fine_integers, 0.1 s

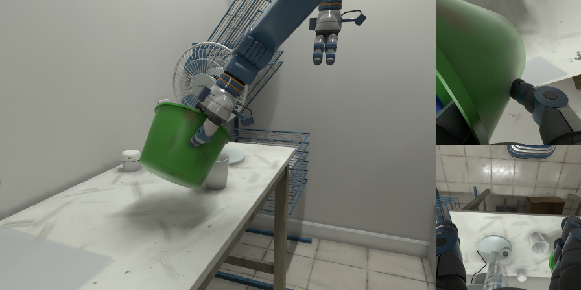R 470 -207 347, 0 0 -100, 0 100 0, 115, tips 0 -72 116, 15 70 117, -15 70 117. L 691 155 194, 49 33 -81, -64 77 -7, 0, tips 0 11 115, 16 -7 118, -14 -10 120. Camera 363 773 367, 39 -88 -27, -92 -40 -3
47015,-20667,34745,-1,-31403,3,11460,0,-7163,11576,1530,7044,11744,-1530,7044,11744,69076,15509,19421,-8814,23627,2007,0,0,1148,11478,1586,-691,11819,-1388,-1011,11976

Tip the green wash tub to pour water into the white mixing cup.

46966,-20666,34764,-1,-31412,1,11460,0,-7162,11576,1530,7043,11744,-1530,7043,11744,69099,15191,19764,-8586,23498,2204,0,0,-331,10410,1563,255,11239,-1622,664,10936
